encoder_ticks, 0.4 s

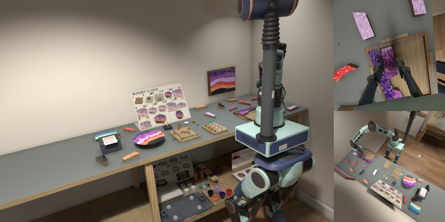R joints 54 53 19 70 -17 60 58, 481 -424 63, 0 0 -100, -100 2 0, 43. Torso joints 363. Base. Camera -759 875 648, 88 -35 -33, -40 -91 -11
2659,2646,2261,2847,1851,2728,2705,43,363,0,0,2048

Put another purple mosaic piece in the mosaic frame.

2652,2657,2260,2833,1851,2731,2707,33,363,0,0,2048
